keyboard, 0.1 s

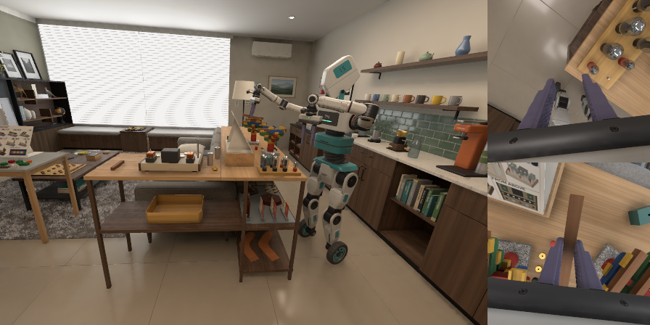R 77 202 2006, -18 98 -1, -27 -4 96, 19. L 405 277 1306, 0 100 0, -76 0 65, 46. Base. Camera 517, 1 31 95, 100 -5 0

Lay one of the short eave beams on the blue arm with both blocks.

R> d17 r6 s24 k3 x11
